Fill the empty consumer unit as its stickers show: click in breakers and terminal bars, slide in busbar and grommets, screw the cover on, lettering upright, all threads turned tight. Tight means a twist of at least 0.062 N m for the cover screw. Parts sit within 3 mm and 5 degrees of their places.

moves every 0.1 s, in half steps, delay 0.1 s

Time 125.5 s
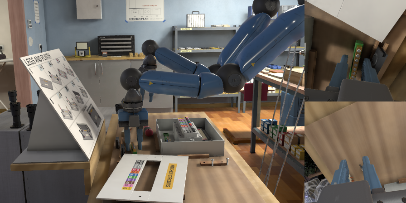C511 R492576628491600500598509485029e571548633 L483595524500600500401500484029e563537527

hold
hold
hold
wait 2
L502480501
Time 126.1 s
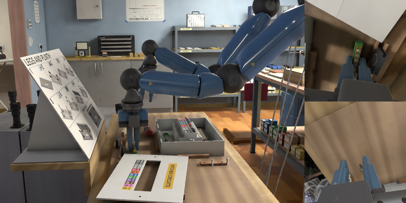C511 R492576628491600500598509485029e571548633 L483595524500600500401500484012e563537527

L505460506
L523448530502502501500
L541444556500504503500
L557454578500506503500
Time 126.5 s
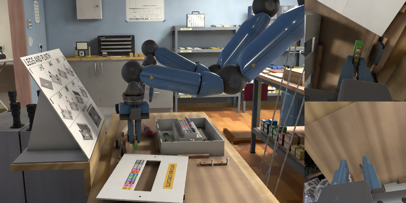C511 R491576628491600500598509485029e571548633 L485588527499600501401500484012e565539528

L567466593501508506500
L569470597503508512500
L567474598506508519500
L566484595505508516500
